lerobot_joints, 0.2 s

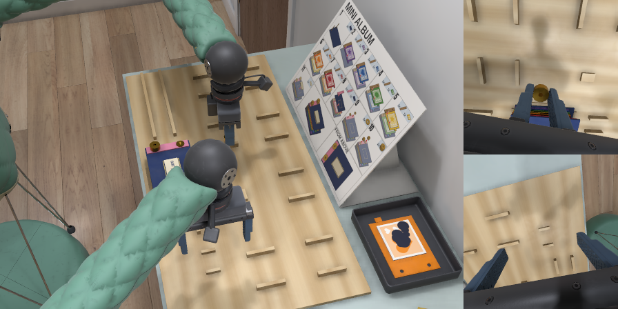R joints 98 96 -80 121 -82 105 -55, 503 -620 132, 0 0 -100, -99 17 0, 110. L joints 102 -4 -91 85 -78 89 70, 647 -342 102, 1 0 -100, -33 -94 0, 23. Torso joints 455. Camera 290 -1256 1065, 25 64 -72, 92 -39 -2
{"right_j1.pos": 97.7, "right_j2.pos": 96.4, "right_j3.pos": -79.9, "right_j4.pos": 120.5, "right_j5.pos": -81.9, "right_j6.pos": 105.4, "right_j7.pos": -55.3, "right_grip.pos": 100, "left_j1.pos": 102.4, "left_j2.pos": -4.5, "left_j3.pos": -91.3, "left_j4.pos": 85.0, "left_j5.pos": -78.3, "left_j6.pos": 88.6, "left_j7.pos": 70.2, "left_grip.pos": 21, "t1.pos": 455.1}

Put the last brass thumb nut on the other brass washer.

{"right_j1.pos": 97.7, "right_j2.pos": 96.4, "right_j3.pos": -80.0, "right_j4.pos": 120.5, "right_j5.pos": -81.9, "right_j6.pos": 105.4, "right_j7.pos": -55.3, "right_grip.pos": 100, "left_j1.pos": 104.8, "left_j2.pos": -2.3, "left_j3.pos": -93.0, "left_j4.pos": 91.3, "left_j5.pos": -75.5, "left_j6.pos": 85.9, "left_j7.pos": 97.6, "left_grip.pos": 0, "t1.pos": 455.0}
